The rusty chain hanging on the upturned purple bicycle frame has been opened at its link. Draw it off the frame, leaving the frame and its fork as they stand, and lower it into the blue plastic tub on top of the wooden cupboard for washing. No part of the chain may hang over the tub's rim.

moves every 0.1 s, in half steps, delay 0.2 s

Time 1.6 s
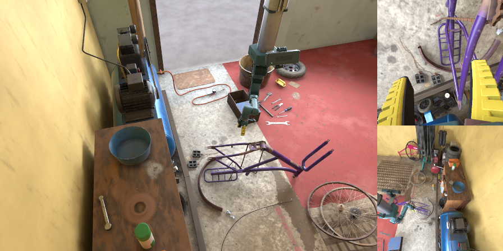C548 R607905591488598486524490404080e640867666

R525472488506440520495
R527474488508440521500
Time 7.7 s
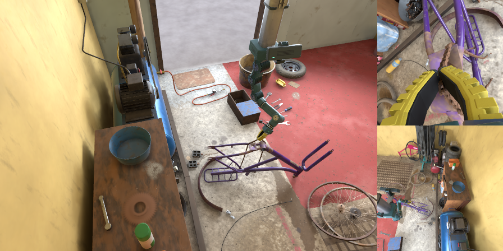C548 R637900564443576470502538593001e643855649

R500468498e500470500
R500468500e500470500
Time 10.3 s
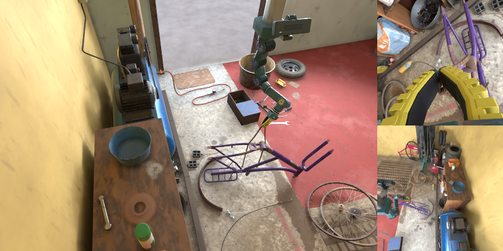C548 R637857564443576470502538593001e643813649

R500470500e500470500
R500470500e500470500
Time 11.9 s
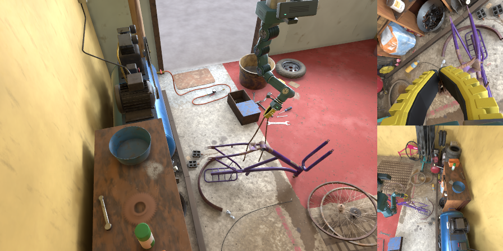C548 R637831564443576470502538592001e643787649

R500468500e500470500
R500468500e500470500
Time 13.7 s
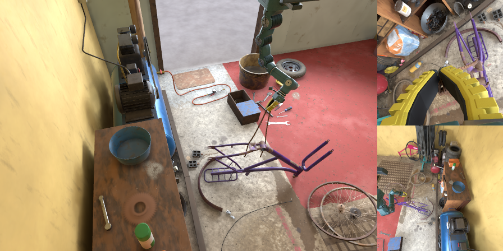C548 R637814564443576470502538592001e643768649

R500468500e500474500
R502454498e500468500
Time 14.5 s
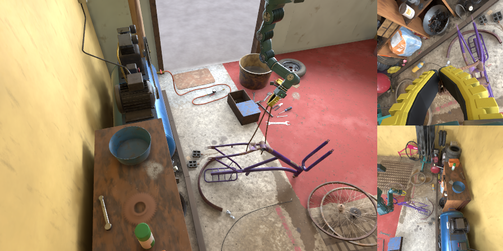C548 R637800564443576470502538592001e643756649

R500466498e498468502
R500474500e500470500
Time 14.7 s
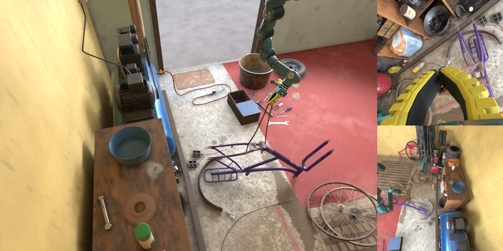C548 R637798564443576470502538592001e643754649

Re500480500
hold
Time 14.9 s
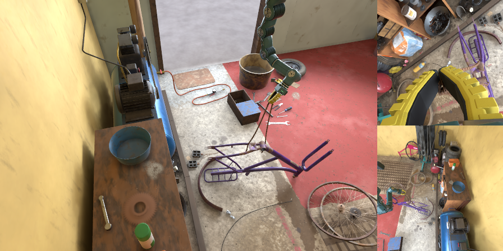C548 R637794564443576470502538592001e643749649

hold
hold
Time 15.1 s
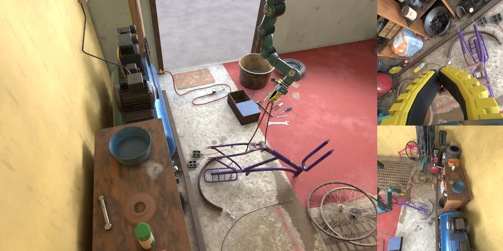C548 R637794564443576470502538593001e643748649

hold
hold
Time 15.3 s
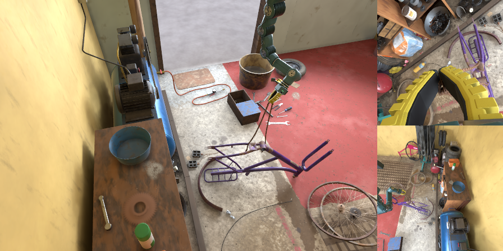C548 R637794564443576470502538592001e643748649

hold
hold
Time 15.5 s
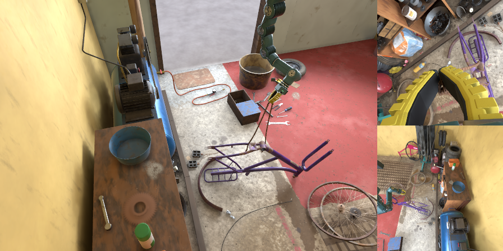C548 R637794564443576470502538592001e643748649

hold
hold
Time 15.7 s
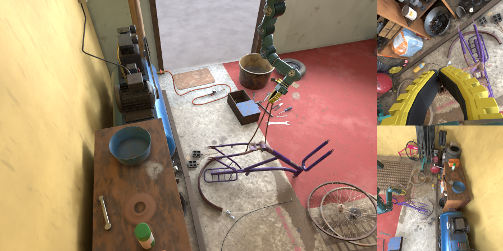C548 R637794564443576470502538592001e643748649

hold
hold
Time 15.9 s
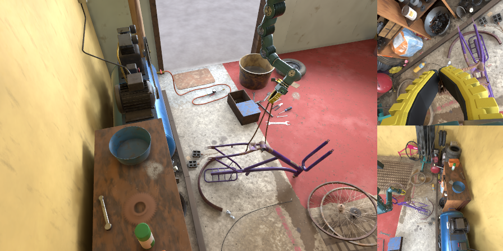C548 R637794564443576470502538592001e643748649

hold
hold
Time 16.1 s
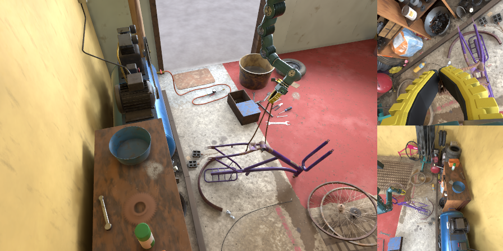C548 R637794564443576470502538592001e643748649

hold
hold
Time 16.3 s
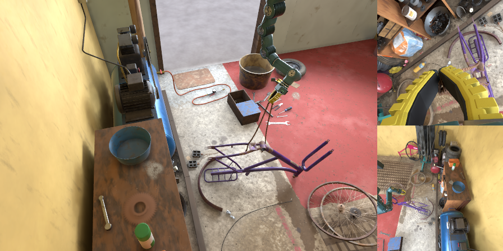C548 R637794564443576470502538592001e643748649

hold
hold
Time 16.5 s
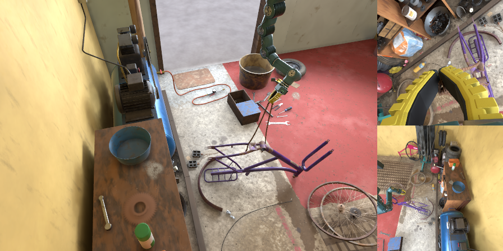C548 R637794564443576470502538592001e643748649

hold
hold
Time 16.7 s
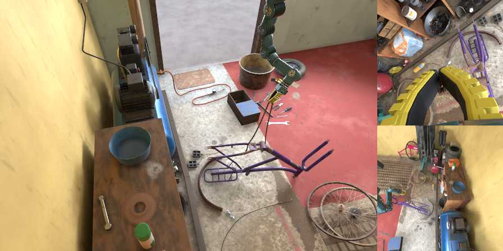C548 R637794564443576470502538592001e643748649

hold
hold
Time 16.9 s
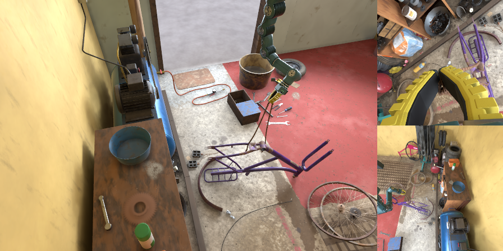C548 R637794564443576470502538592001e643748649

hold
hold
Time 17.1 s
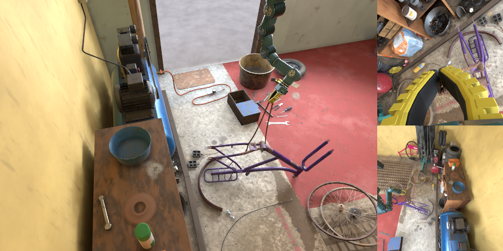C548 R637794564443576470502538592001e643748649

R500496500
R500482500500498500500
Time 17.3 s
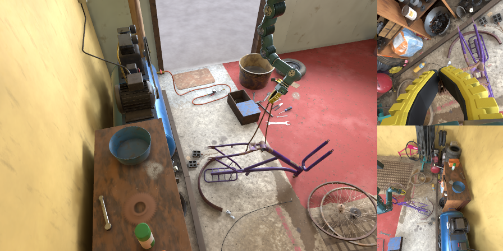C548 R637794564443576470502538592001e643748649

R500464498502496500500
R500448498502496502500
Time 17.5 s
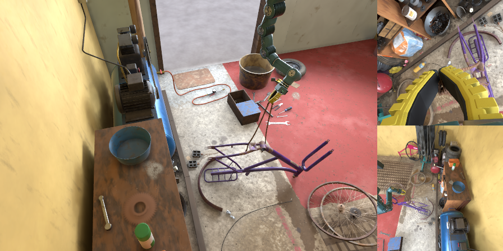C548 R637793564443576470502538593001e642748650

R502436498502494502500
R502422500502492504500
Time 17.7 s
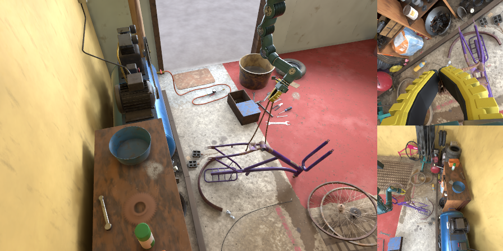C548 R637787563443576469500537593001e642748650

R500412500502492506500
R500404500502490506500
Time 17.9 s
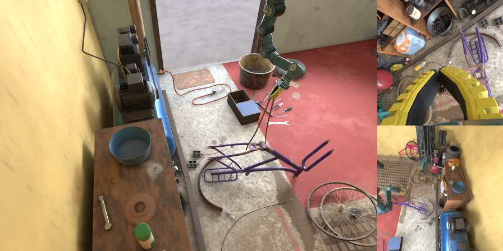C548 R637782563444576469497536593001e642747650

R498398496504488506500
R491396491505486508500
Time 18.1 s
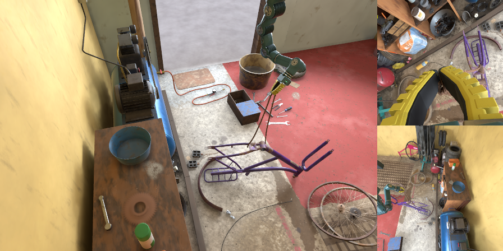C548 R637769564443575466492535593001e643746649

R483400483505484508500
R468410473505484508500
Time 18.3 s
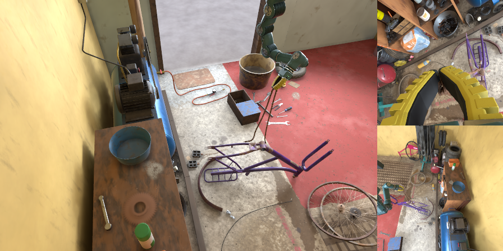C548 R636758563443574465486534593001e644744646

R454418458505484510500
R446424450505484510500
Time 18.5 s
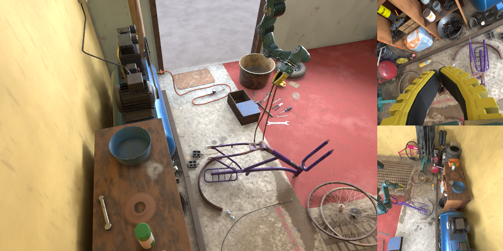C548 R633748560444574462479531593001e646742642

R444426448505482510500
R442428449505482510500
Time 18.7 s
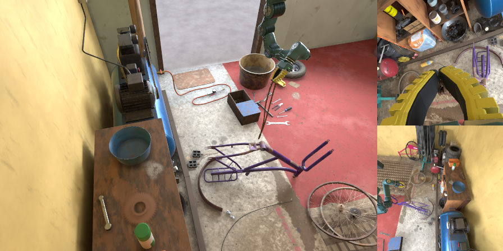C548 R629742556444573461474529592001e646741640

R444428450505482510500
R444428450505480510500
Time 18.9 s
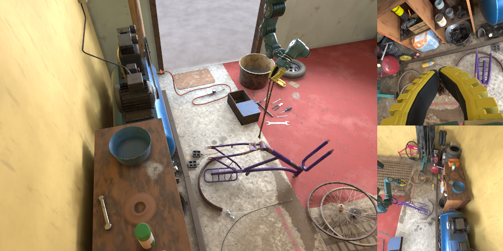C548 R621732549444572458465525590001e647736630

R446426450505480510500
R446424450505482510500
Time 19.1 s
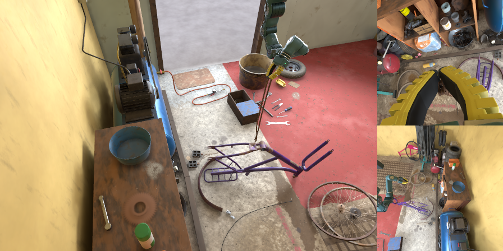C548 R614724544445571456458522588001e646733624

R448422450505482508500
R448420452505480508500
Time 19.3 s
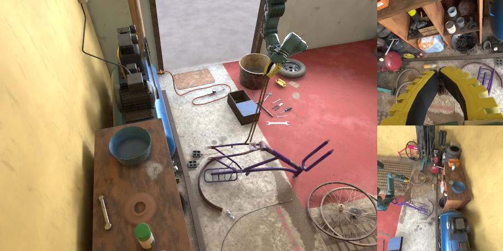C548 R608716538446570454451518585001e644728617

R450420454503480510500
R452418456503482510500
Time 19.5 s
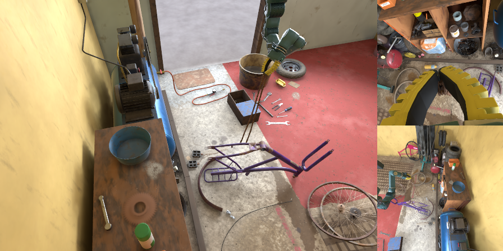C548 R602708533447570452445515582001e642722610

R456416457505482508500
R459412459505484508500
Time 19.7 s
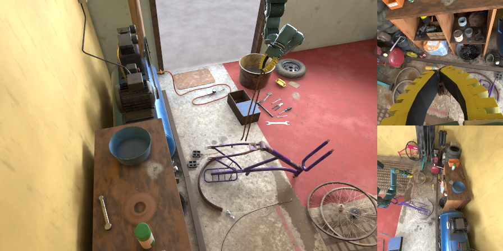C548 R597699528448569449439512578001e639715605

R461410463503484508500
R463408465502484506500
